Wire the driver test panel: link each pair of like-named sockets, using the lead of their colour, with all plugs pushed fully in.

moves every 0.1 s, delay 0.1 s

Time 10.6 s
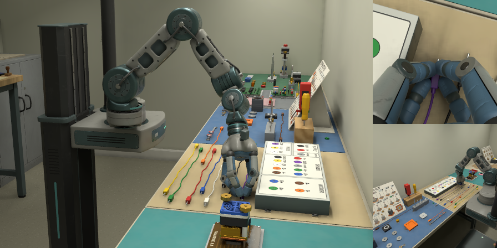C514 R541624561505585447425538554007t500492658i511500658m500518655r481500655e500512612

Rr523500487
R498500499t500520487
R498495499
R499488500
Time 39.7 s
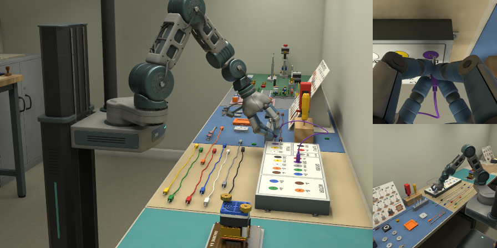C514 R579608662555583489572460557011t500488654i504500652m500518655r482500655e501501648

Rt500515491i479500485m500475484r526500484
Rt500509495i489500492m500483490r518500490
Rt500503499i498500499m500492496r509500496
Rt500497502i506500503m500501500r501500500
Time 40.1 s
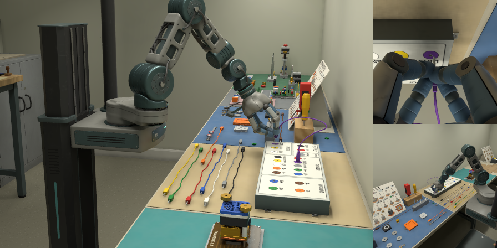C514 R579608662555583489572460557011t500487654i503500651m500518655r482500655e501501648

Rt500496503i507500504m500502501r499500501
Rt500497501
Rm500499500
Rt500511494i486500492m500483492r516500491
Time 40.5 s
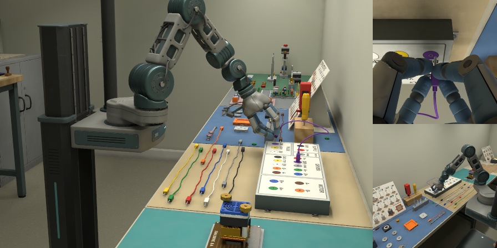C514 R579608662555583489572460557018t500483656i509500654m500521656r480500657e501501648

Rt500521487i472500479m500470481r530500480
Rt500524484i468500474m500466475r534500475
Rt500516491i479500484m500475484r526500484
Rt500509495i489500492m500483490r518500490
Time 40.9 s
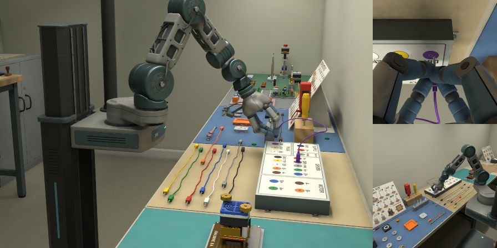C514 R579608662555583489572460557010t500488654i502500651m500517655r483500655e501501648

Rt500503499i498500498m500492496r509500496
Rt500497502i506500503m500501500r501500500
Rt500496502i507500503m500501500r499500500
hold
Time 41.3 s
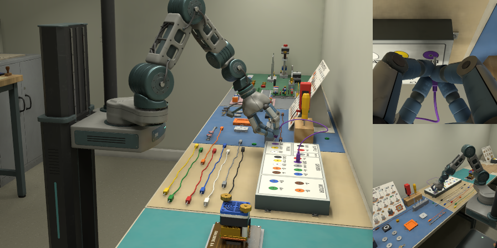C514 R579608662555583489572460557016t500485656i506500653m500520656r481500656e501501648

Rm500499500
Rt500510495i488500493m500485493r515500493
Rt500521488i473500482m500472483r528500483
Rt500524484i468500475m500466476r534500476
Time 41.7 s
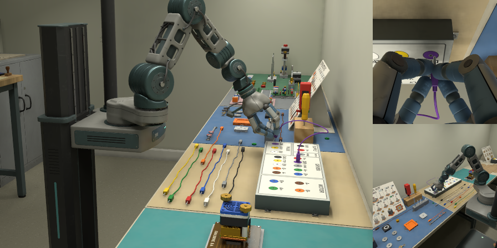C514 R579608662555583489572460557011t500488654i504500652m500518655r482500655e501501648

Rt500516490i478500484m500474483r527500483
Rt500509495i488500492m500482490r518500490
Rt500503499i497500498m500490495r510500495
Rt500497502i505500503m500499500r501500500
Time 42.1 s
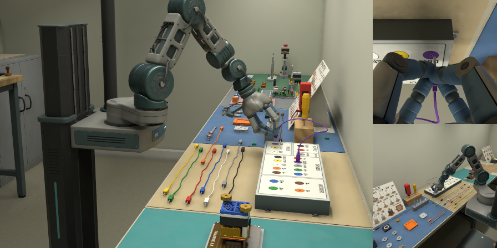C514 R579608662555583489572460557012t500487655i502500651m500518655r483500655e501501648

Rt500496502i507500503m500501500r499500500
Ri506500503r499500500
hold
Rt500510495i488500493m500485493r515500493
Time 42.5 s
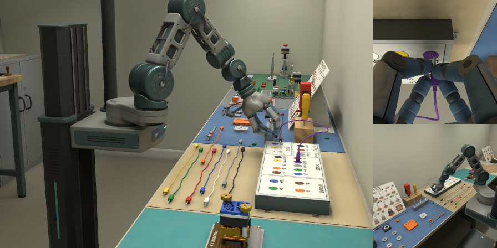C514 R579608662555583489572460557018t500483657i509500654m500520656r480500656e501501648

Rt500521488i474500481m500472483r529500482
Rt500524484i468500474m500466476r535500476
Rt500516490i478500484m500474483r527500483
Rt500509494i488500491m500482489r518500489
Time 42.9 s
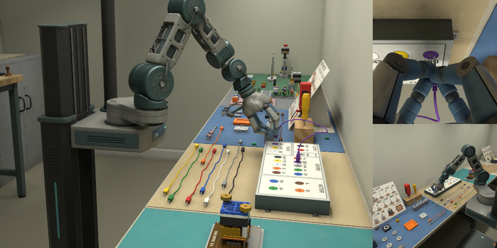C514 R579608662555583489572460557010t500488654i502500650m500517655r483500655e501501648

Rt500503498i497500498m500491495r510500495
Rt500497502i505500503m500499500r501500500
Rt500496503i508500504m500501501r499500501
Rt500497502i506500503r499500500
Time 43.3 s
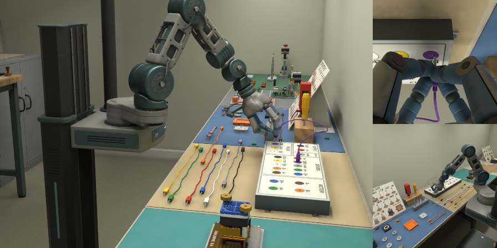C514 R579608662555583489572460557016t500484656i506500653m500519656r481500656e501501648

hold
Rt500510494i488500493m500485492r515500492
Rt500521487i474500481m500472482r529500482
Rt500524484i468500475m500466476r535500476
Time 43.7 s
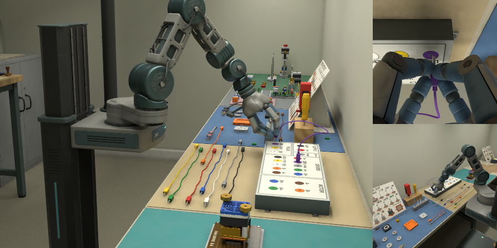C514 R579608662555583489572460557011t500488654i504500652m500518655r482500655e501501648

Rt500516490i479500484m500474483r527500483
Rt500510495i488500492m500482490r518500490
Rt500503499i497500498m500490495r510500495
Rt500497502i506500503m500499500r501500500
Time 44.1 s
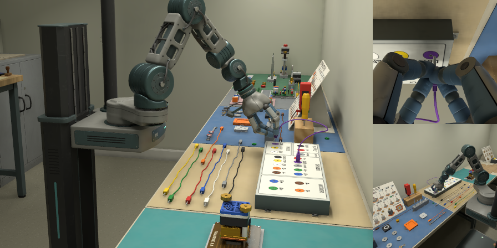C514 R579608662555583489572460557012t500487655i502500651m500518655r483500655e501501648

Rt500496502i508500503m500501500r499500500
Ri506500503m500501500
Rt500501499i501500500m500497498r504500498
Rt500513493i484500490m500481489r519500489
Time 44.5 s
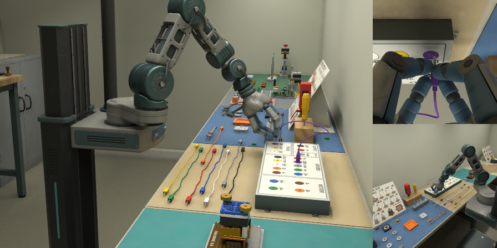C514 R579608662555583489572460557018t500484656i509500654m500520656r480500656e501501648

R500500499t500523486i471500478m500468479r532500479
R500503497t500523485i470500476m500466476r533500476
R500505494t500515490i480500485m500474483r526500483
R502505495t500509495i489500493m500482490r517500490
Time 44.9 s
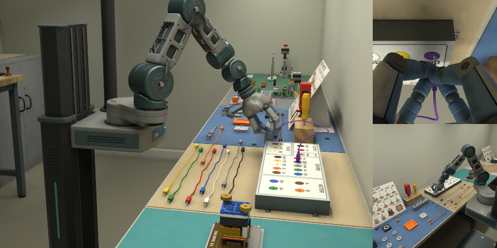C514 R579610661555583489572460557010t500488654i501500650m500517655r484500654e502502648

R504503498t500503499i498500499m500490496r509500496
R504502500t500497502i506500503m500499500r501500500
R503502500500500501500t500496502i508500504m500501500r498500501
R499502500500500502500
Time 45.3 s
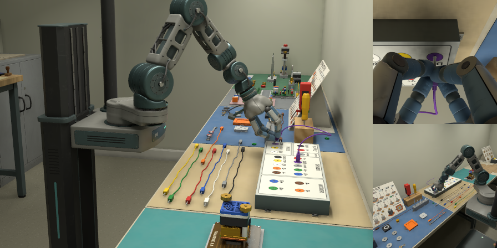C514 R580610660554583489572461557017t500484656i506500652m500520656r482500656e503502648

R495501501500500503500i504500502
R492501501501500504500t500510495i488500493m500485492r514500493
R492501501501500504500t500521488i473500482m500471483r528500483
R495501500501500503500t500524484i468500474m500466476r533500476
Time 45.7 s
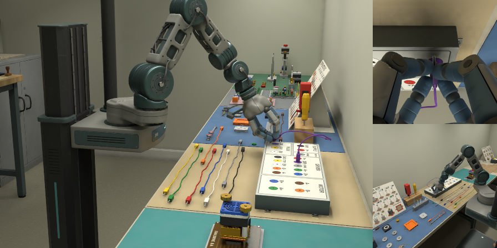C514 R578611661550586490574464557007t500488655i505500652m500513653r489500652e503502647

Rt500516490i478500484m500479487r518500488
Rt500493504i508500505m500506505r493500506
Ri509500505r492500506
Rr493500505
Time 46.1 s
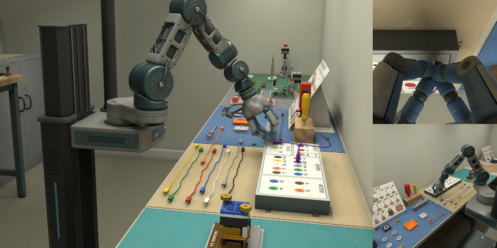C514 R577611661549587490574465557013t500484657i508500654m500516656r487500655e503502647

Rt500499501i505500503m500500502r499500503
Rt500502500i501500501m500498501
R501500500500500502500t500503500m500497501r503500501
R502500500502500508500t500504500i498500500m500496500r505500500
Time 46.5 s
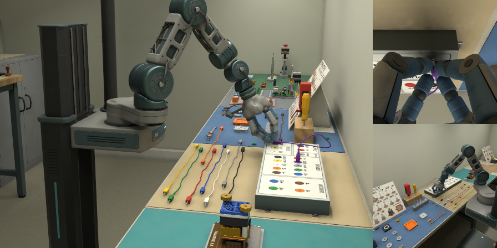C514 R577611661548587490575465557013t500484658i512500657m500516658r486500658e503502647

R502501500503500515500t500504500m500495500r505500500
R503501499504500519500t500505499i502500500m500494499r506500499
R502501500503500514500t500505499r506500499
Rt500506499m500494499r505500499
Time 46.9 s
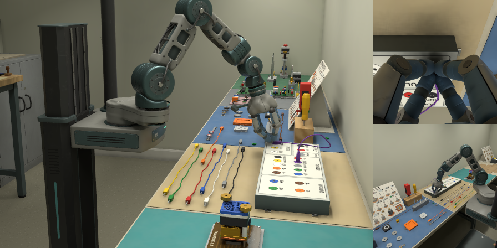C514 R578612661528596494581480555006t500488658i513500657m500512658r489500658e509503644

Ri502500500m500494499
Rt500502499i499500500m500496498r505500498
R500499500t500504497i495500498m500493496r508500496
R500489500t500500498i498500499m500498497r503500497
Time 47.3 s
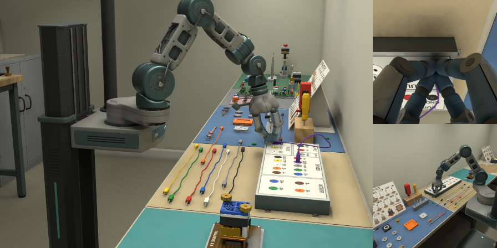C514 R577612661527596494581481555004t500488658i514500657m500511659r490500659e509503644

R501478500500500501500t500493499i506500500m500506499r493500499
R502468500500499506500t500487500i512500501m500513499r486500499
R504464500501498512500t500488500i512500501m500513500r486500500
R506468499502498516500t500492500
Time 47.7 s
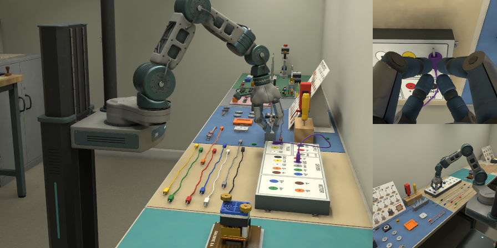C514 R578599661519598495582487556024t500478658i522500657m500521657r480500658e507500642

R506476499502497518500r495500500
R506485499502497519500
R506492499502497518500
R506497499502497518500
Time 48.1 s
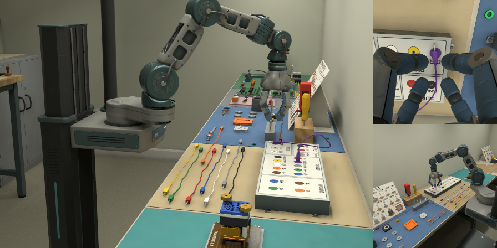C514 R580592661493600499580507560032t500475658i526500658m500525658r475500658e518504644

R506498499502497518500
R506501499502498515500
R505503499502498512500
R504503499502498510500
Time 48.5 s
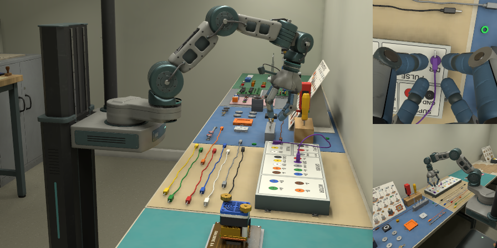C514 R582591660471596501574522563032t500475658i526500658m500525658r475500658e533512646

R504504499502499509500
R504508500501499509500
R504512499501499508500
R503514499501499508500
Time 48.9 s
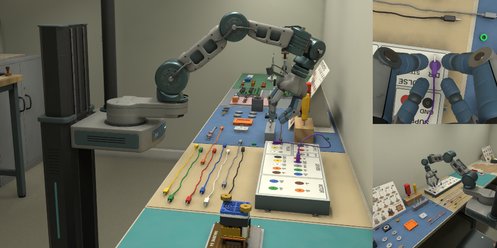C514 R583595660459591503570530565032t500475658i526500658m500525658r475500658e542517656

R501515499501499507500
R502516500500500505500
R503512499500500502500
R502505500
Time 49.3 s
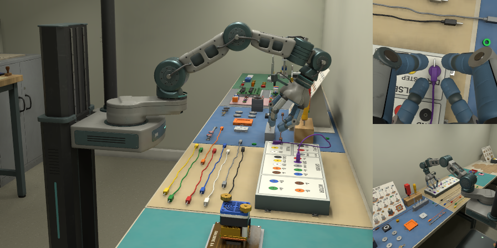C514 R583601660451587504567534566032t500475658i526500658m500525658r475500658e546525662

R501500501
hold
hold
hold
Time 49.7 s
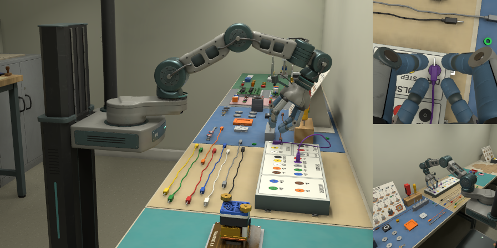C514 R583601660452587503567534566032t500475658i526500658m500525658r475500658e546525661

R500517499500503500500
R499532498500506500500
R498530497e507506484
R499518499t500505500i495500500m500494500r506500500e504503489
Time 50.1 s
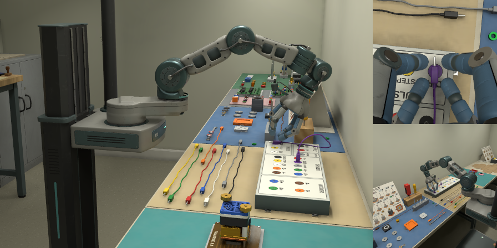C514 R583611659452587506570535563032t500475658i526500658m500525658r475500658e548527657

R499509500
R500506500t500505500i495500500m500495500
Rt500505500i495500500m500501500r499500500
Rt500505500i495500500r498500500
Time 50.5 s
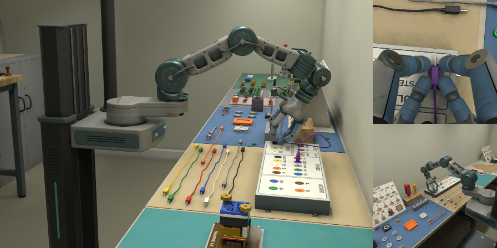C514 R583613659452588506570534563020t500480658i520500658m500519657r481500657e549527656

Rt500505500i495500500
R500503500t500505500i495500500
Rt500505500i495500500
R500502500t500505500i495500500r498500501
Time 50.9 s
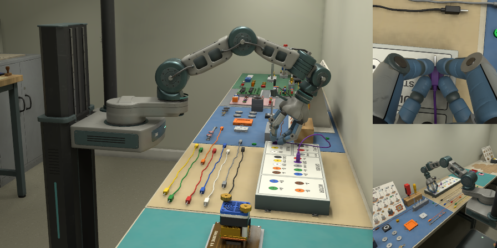C514 R583613659452588506570534563014t500487658i515500658m500520656r480500656e549527656

Rt500506500i494500500
Rt500506499i494500499
Rt500501499i494500499
Rt500505497i493500496m500497499r503500499
Rt500512493i482500489m500486493r514500493
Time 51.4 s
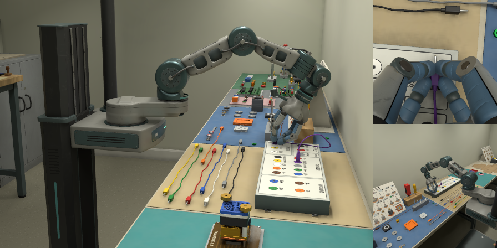C514 R583613659452588506570534563011t500489658i511500659m500520656r480500656e549527656

Rt500520488i472500480m500476486r524500486
R500501500t500520487i470500479m500474484r526500484
Ri471500480m500475485r525500485
Ri472500480
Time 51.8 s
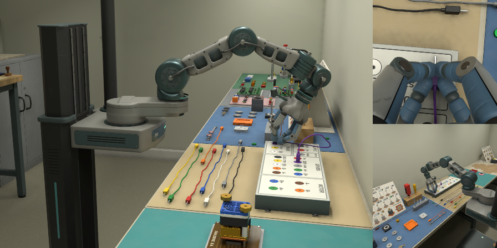C514 R583613659452587506570534563007t500492657i509500657m500518655r483500655e549527656

hold
R500497500
R500492500
R501483500t500517490i475500483m500478488r521500488
R501476500t500514492i480500487m500483491r516500492e493500518
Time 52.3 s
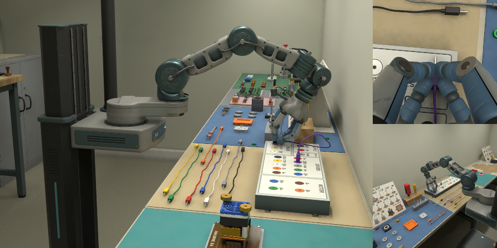C514 R583611659452587506570534563007t500492657i509500657m500518655r483500655e548527657

R500474500e490501524
R499476501t500516491i477500485m500480489r519500490
R500484501t500517489i474500482m500478487r522500487
Rt500519488i472500480m500475485r525500485
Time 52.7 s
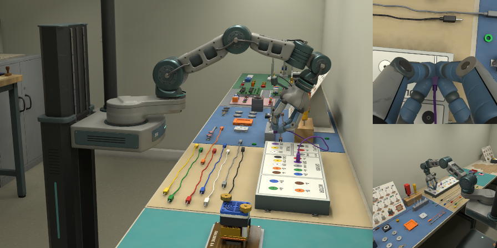C514 R583601659452588506570534563007t500492657i510500657m500518655r483500656e544526664

Rt500514492i479500487m500482491r517500491
Rm500483491r516500491
Rt500513492
hold
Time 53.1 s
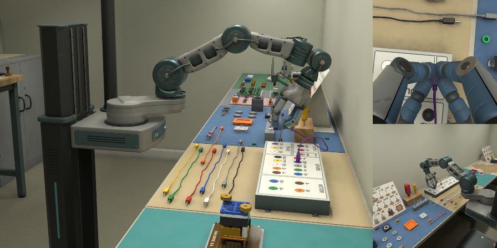C514 R583600659452588506570534563007t500492657i510500657m500518656r483500656e545526664

hold
R499500501499501493500e491474497
R497501501497501487500
R493501498497501483500t500515491i477500485m500480489r519500489
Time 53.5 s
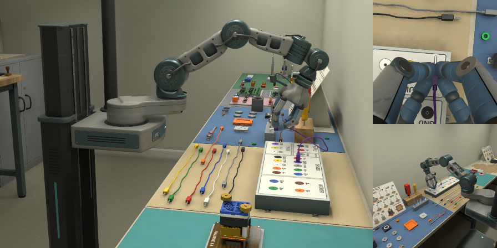C514 R582601660460592505573529562007t500492657i510500657m500518656r483500656e541517664

R494502500497501482500t500517490i474500483m500477487r522500487
R495502502497501482500t500519488i472500480m500475485r524500485
R495502501497501482500
R496502500497502482500
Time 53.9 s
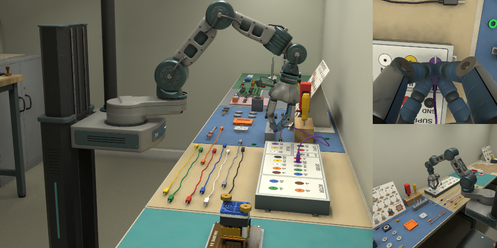C514 R581602660486599501580510560006t500492657i509500657m500518656r483500656e527504667

R496503501497502482500
R496504501497501482500
R496503501496501482500
R496503501496501482500
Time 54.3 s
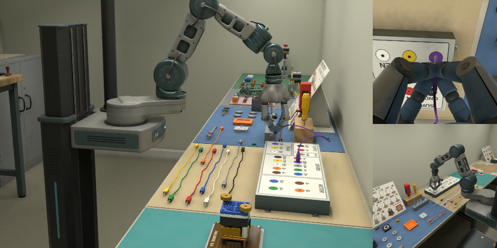C514 R580604660513599496581491558006t500492657i509500657m500518656r483500656e513497670

R496504501497501482500
R497504500497501482500t500517490i474500483m500478487r522500487
R497504500497502482500t500518488i472500480m500475485r524500485
R497504501497502482500t500517490i474500483m500478487r522500487
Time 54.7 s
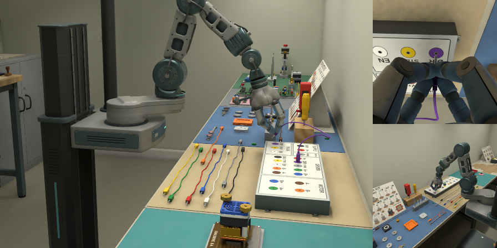C514 R579605660539592491577473557006t500492657i509500657m500518656r483500656e504494674

R498505501497501482500t500518488i472500480m500475485r524500485e492499510
R499505500498501487500t500515491i477500485m500481489r519500489e498501509
R499505501t500514492i478500486m500482490r517500490e503502504
R500504500t500513493i480500487m500483491r516500491e504501501
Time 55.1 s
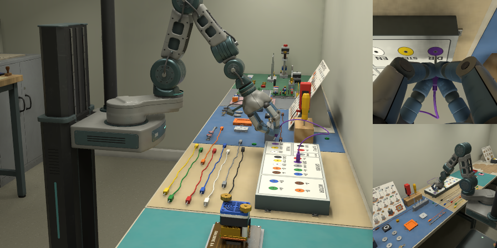C514 R579607660555583488572460557006t500492657i510500657m500518656r483500656e503494676

Re502501500
hold
Ri479500487
hold
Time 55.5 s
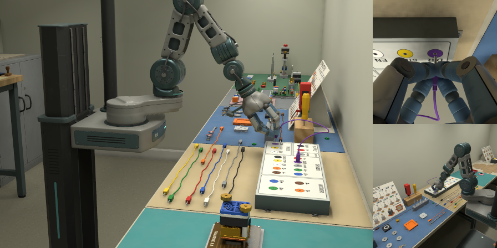C514 R579608660555583488572461557007t500492657i510500657m500518656r483500656e503494677

hold
R501504499t500515490i476500484m500480488r520500488
R503507499500499500500t500518489i473500481m500476486r523500486
R504506499t500518488i472500480m500476485
R504504499r524500486e506503503
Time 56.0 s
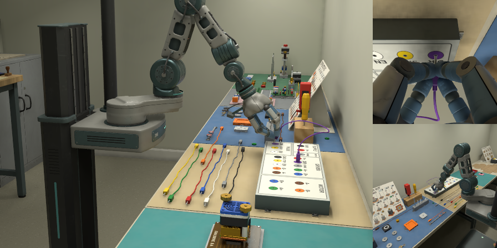C514 R580610660554583489572461557006t500492656i510500657m500518656r483500656e506495676

R504502499e504503504
R502502500m500476485e502503502
R499501500500500502500
R496501501500500503500t500520487i469500477m500472482r527500482
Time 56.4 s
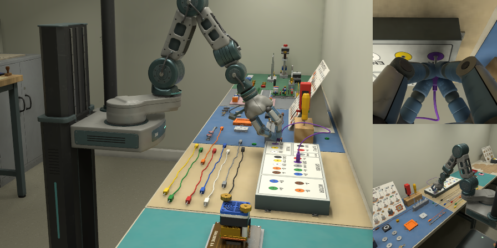C514 R581610660554583489572461557006t500493656i510500657m500518656r483500656e507496677

R492501502501500504500i470500478m500474483r526500483
R490501502502500506500t500514492i478500486m500481490r518500490
R494502501502500511500
R499502501503500516500t500516490i474500482m500478487r522500487
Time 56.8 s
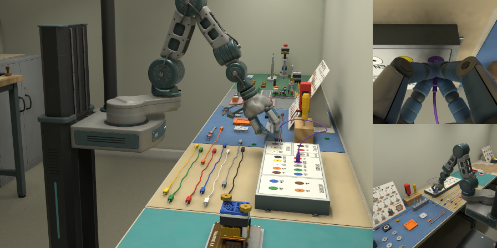C514 R578610660548587490575465557006t500492656i510500657m500518656r483500656e506496677

R501504500504500520500t500519488i470500479m500474484r525500484
R502504499504500520500t500522485i467500475m500470480r529500480
R502505499504500520500t500524483i464500471m500467477r532500477
R502503500504501520500i464500470m500466476r533500477
